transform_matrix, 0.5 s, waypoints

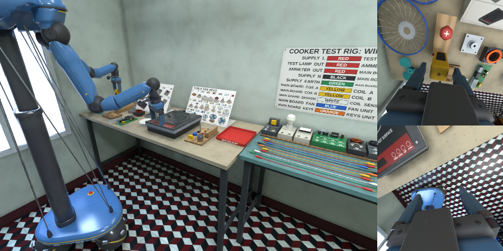R 466 -400 199, 10 13 -99, -1 -99 -13, 94. L 571 541 219, -1 0 -100, 25 -97 -1, 68. Base. Camera -65 -1375 612, 57 73 -38, 78 -63 -2
right matrix: 0.995 -0.011 0.104 0.466 -0.024 -0.992 0.125 -0.400 0.101 -0.127 -0.987 0.199; gripper: 0.094
left matrix: 0.968 0.249 -0.006 0.571 0.249 -0.968 0.004 0.541 -0.005 -0.005 -1.000 0.219; gripper: 0.068
base: 0.000 0.000 0.000

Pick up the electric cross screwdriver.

right matrix: 0.995 -0.011 0.104 0.466 -0.024 -0.992 0.125 -0.400 0.102 -0.127 -0.987 0.199
left matrix: 0.968 0.249 -0.005 0.570 0.249 -0.968 0.005 0.543 -0.003 -0.006 -1.000 0.162
